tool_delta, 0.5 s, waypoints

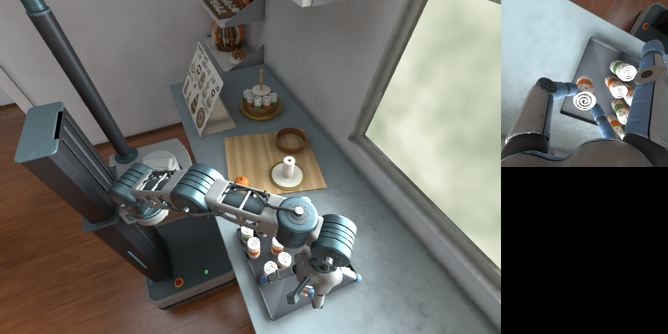R 143 693 178, 1 100 0, -1 0 100, 39, tips 0 -29 158, 118 0 143, 0 29 158, -119 0 142. Base. Camera 1683, -1 78 63, 100 2 0

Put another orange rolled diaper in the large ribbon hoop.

R499570450498501500496t500502500i500500501m500498500r499500499 B500500500
